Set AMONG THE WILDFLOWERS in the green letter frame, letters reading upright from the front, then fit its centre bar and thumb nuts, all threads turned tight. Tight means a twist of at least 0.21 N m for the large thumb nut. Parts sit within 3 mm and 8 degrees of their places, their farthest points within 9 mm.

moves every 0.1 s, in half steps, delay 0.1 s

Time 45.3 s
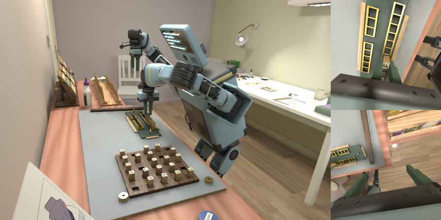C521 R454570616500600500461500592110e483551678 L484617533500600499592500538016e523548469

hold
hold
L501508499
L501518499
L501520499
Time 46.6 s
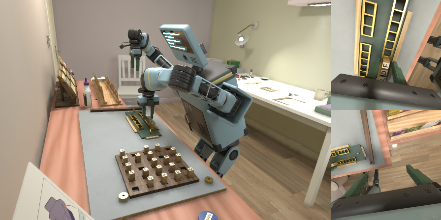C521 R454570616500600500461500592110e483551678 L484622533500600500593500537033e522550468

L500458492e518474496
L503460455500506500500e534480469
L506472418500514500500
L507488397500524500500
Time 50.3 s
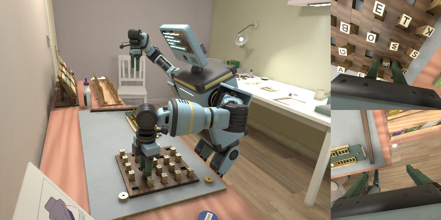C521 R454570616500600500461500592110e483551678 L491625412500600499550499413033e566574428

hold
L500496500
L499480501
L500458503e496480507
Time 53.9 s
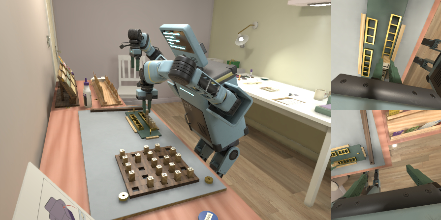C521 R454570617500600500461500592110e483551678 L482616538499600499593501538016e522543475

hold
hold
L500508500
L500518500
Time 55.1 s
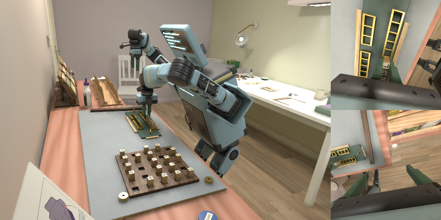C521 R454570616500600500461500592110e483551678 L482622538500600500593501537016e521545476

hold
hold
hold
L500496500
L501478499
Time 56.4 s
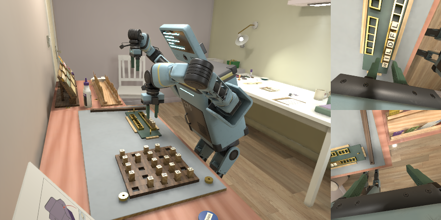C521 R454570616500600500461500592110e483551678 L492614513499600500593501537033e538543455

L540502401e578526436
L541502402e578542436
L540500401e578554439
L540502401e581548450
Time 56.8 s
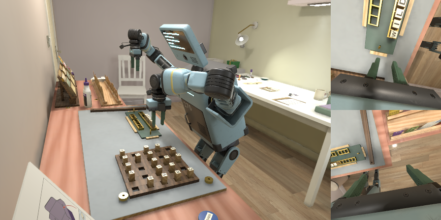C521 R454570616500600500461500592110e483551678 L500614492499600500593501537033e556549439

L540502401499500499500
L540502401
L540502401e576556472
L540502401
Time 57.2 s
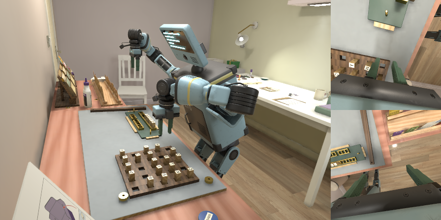C521 R454570616500600500461500592110e483551678 L509615470500600500593501538033e574560430

L540502404
L538504405
L534506412
L527510434
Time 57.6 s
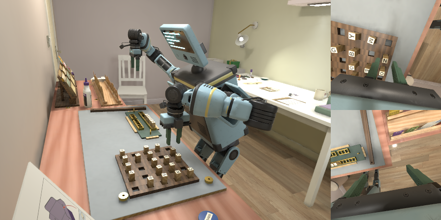C521 R454570616500600500461500592110e483551678 L518615449500600499593500538033e590571426

L517514458
L507510479
hold
hold
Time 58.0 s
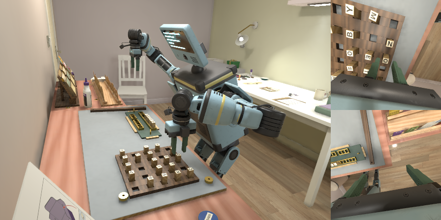C521 R454570616500600500461500592110e483551678 L522618438500600499593500538033e596576426

hold
hold
L500516500
L500532500
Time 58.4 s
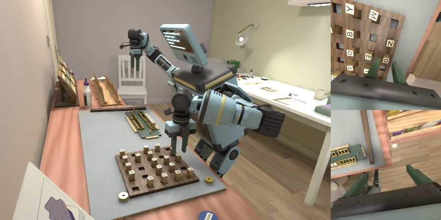C521 R454570616500600500461500592110e483551678 L522618438500600499593500538033e596576426

L500534500
L500524500
L500514500
hold
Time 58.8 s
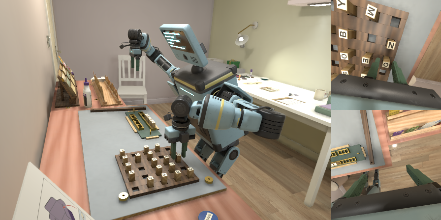C521 R454570616500600500461500592110e483551678 L522624438500600499593500538033e597578426

hold
L500498500500500500467
hold
L500500500
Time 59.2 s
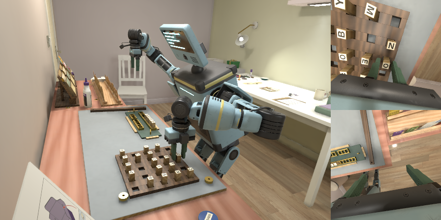C521 R454570616500600500461500592110e483551678 L522625438500600499593500538024e597578426

hold
L500498500
L500480500
L499458501
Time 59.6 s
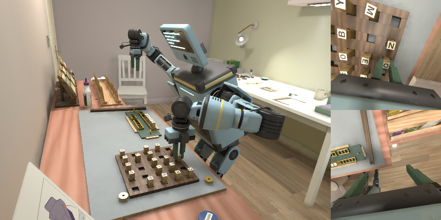C521 R454570616500600500461500592110e483551678 L522624438500600499593500538016e597578426

L496432507e489474503
L493412516e483464503
L484414538e469452506
L475428562
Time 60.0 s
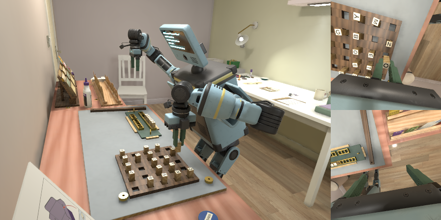C521 R454570616500600500461500592110e483551678 L521608441500600499592501538016e594573426

L466458585
L460484596
L459496600
L459496600e431454521
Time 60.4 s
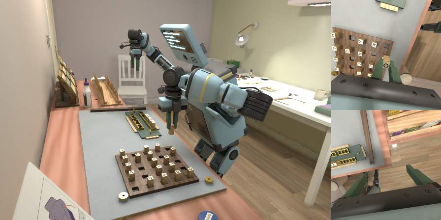C521 R454570617500600500461500592110e483551678 L513600459500600498593501538016e583562428

L459496600e429452528
L459496600e426454534
L459498600e422460538
L459496600e422462544
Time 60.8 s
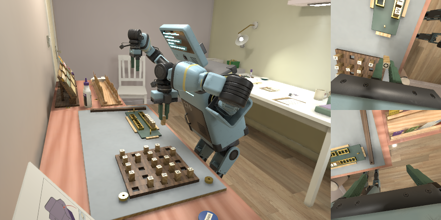C521 R454570617500600500461500592110e483551678 L504599481500600498593501538016e567552434

L459496600e421466551
L459496600e424468557
L459496600e426472562
L459496600e429476568
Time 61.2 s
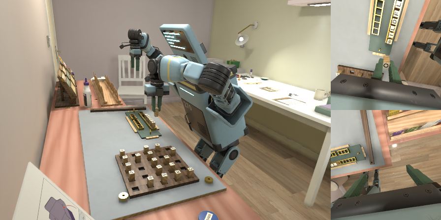C521 R454570616500600500461500592110e483551678 L495599504500600499593501538016e549544446

L459496600e434478572
L459496600e436482578
L459498600501500501500e439488581
L460504596e445494581
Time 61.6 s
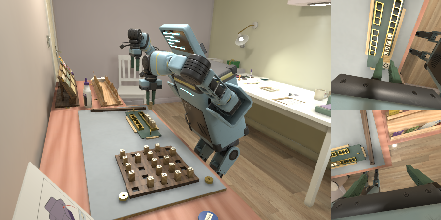C521 R454570616500600500461500592110e483551678 L487598526500600499593500538016e534539463

L466524585
L472548568
L483556537
L494554511
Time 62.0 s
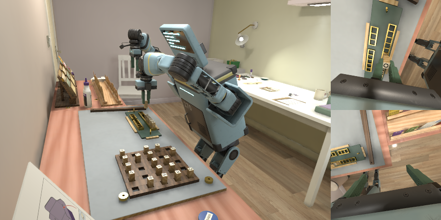C521 R454570617500600500461500592110e483551678 L480605543500600499593500538016e522541479

L501544499
L503534497
L500530497
L500528500
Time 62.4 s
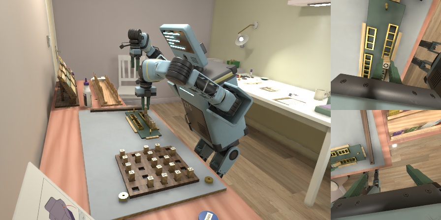C521 R454570616500600500461500592110e483551678 L480614543500600500593501538016e519545479

L500516500
hold
L500500500
hold
L500502500
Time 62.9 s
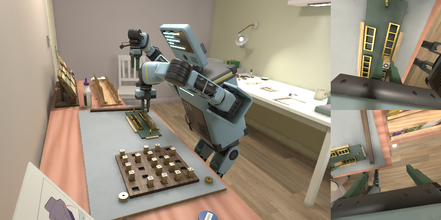C521 R454570616500600500461500592110e483551678 L480617543499600500593501538016e518546479

L500510500
L501518499
L501518499
L500516500
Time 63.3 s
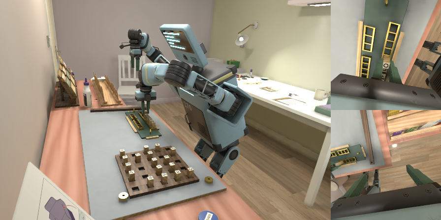C521 R454570616500600500461500592110e483551678 L480619543500600500593500538016e518547479

L500514500
L500512500500500500517
L500508500
hold
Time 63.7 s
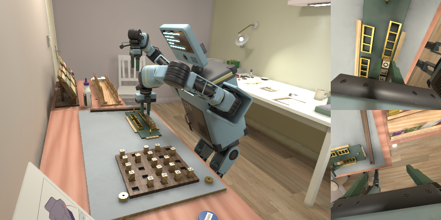C521 R454570616500600500461500592110e483551678 L480622543500600500593501538032e517549479

hold
L500496500e504490504
L501478499
L503460492500498500500
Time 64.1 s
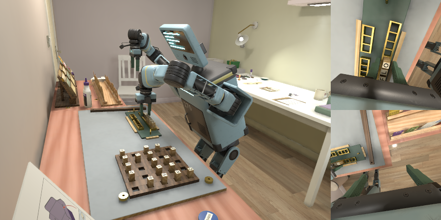C521 R454570616500600500461500592110e483551678 L480621543500600500593500538033e517548479

L507458462500492500500
L513470428500484500500
L517486409500474500500
L517496407500466500500
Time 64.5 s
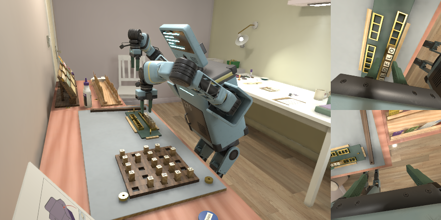C521 R454570617500600500461500592110e483551678 L482614532499600500589501546033e523544472

L517502407500464500500e554494438
L517502407499462499500
L517500407499462499500
L517500407500462500500
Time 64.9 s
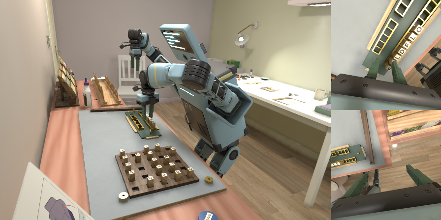C521 R454570617500600500461500592110e483551678 L485614512500600499573501569033e534544458

L518500405500462500500
L517502407500462500500
L518502408499464499500e555526450
L518500408499464499500e552528456
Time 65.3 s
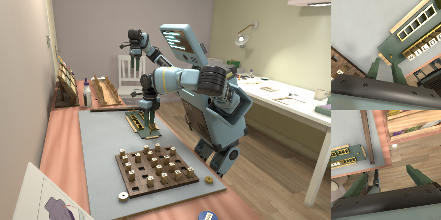C521 R454570616500600500461500592110e483551678 L489614491499600500550500587033e547546446

L517500407500462500500e555528459
L517502407500462500500e552540459
L517504407499462499500
L517502407499462499500
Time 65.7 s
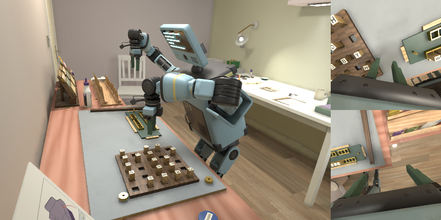C521 R454570616500600500461500592110e483551678 L493615471500600500524500597033e559554436

L517498407499462501500
L518500408499462501500
L518502408499464499500e537528483
L517502407499464499500e535530484
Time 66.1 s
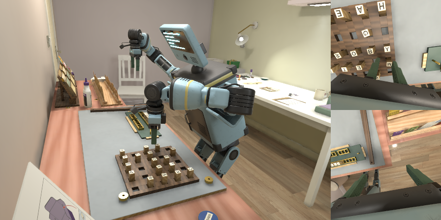C521 R454570617500600500461500592110e483551678 L497615451500600500494500600033e570560431

L517502407500462500500
L517502407500462500500
L518504408499462499500
L516506414497464500500
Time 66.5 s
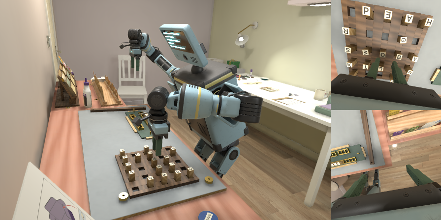C521 R454570616500600500461500592110e483551678 L501615430500600500466500594033e576565428

L513510434499470501500
L508514455500478500500
L504510479
L500504494
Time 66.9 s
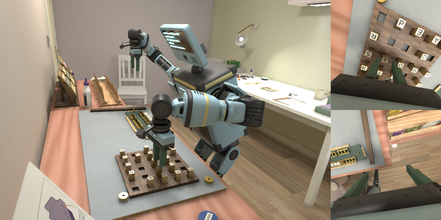C521 R454570616500600500461500592110e483551678 L503618417500600500448500585033e579568427

L500500500499500501500
hold
hold
L499516501e499494501
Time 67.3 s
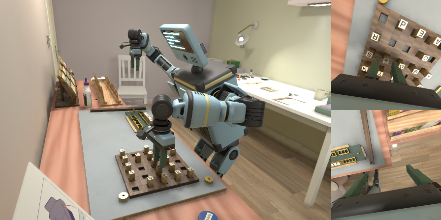C521 R454570616500600500461500592110e483551678 L503618417500600499448501585033e579568427

L499532501e500500500
L501532501e500510497
L503524500
L500514500
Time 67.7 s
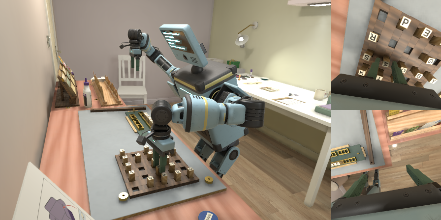C521 R454570616500600500461500592110e483551678 L503623417500600499448501585033e579569427

hold
hold
L500500500500498500467
hold
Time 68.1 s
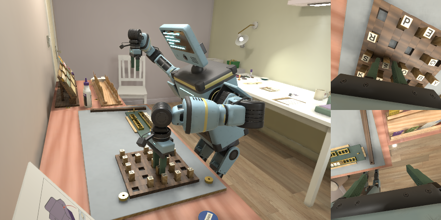C521 R454570616500600500461500592110e483551678 L503625417500600499448501585031e579570427

hold
hold
L500496500
L500480500
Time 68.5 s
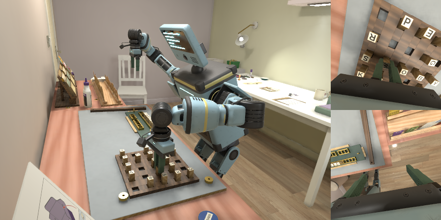C521 R454570616500600500461500592110e483551678 L503625417500600499447501585016e579570427

L499458501500502500500
L499432507500506500500
L497416514500510500500
L493416538500518500500
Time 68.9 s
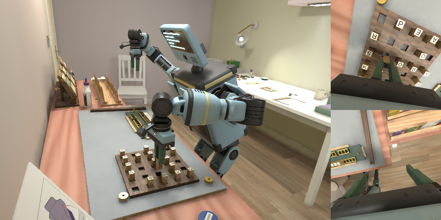C521 R454570616500600500461500592110e483551678 L503613418500600499450500586016e579567427

L487428564501528499500e484464513
L482456586500534497500e479468513
L480482599500536500500e476478510
L479496603500538500500e473482510
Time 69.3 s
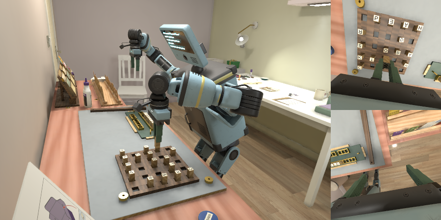C521 R454570617500600500461500592110e483551678 L500601433500600499469501595016e576560430

L479498603501538499500e467480513
L479498606501538499500e462478516
L479496606501538501500
L479496606501538501500
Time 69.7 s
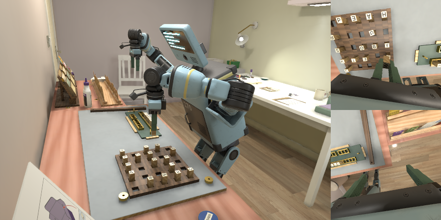C521 R454570616500600500461500592110e483551678 L496600456500600499498501600016e569556432

L480498605501538499500
L479496603501536499500e446474531
L477498605501536501500e443474537
L479496606501538501500e441478540
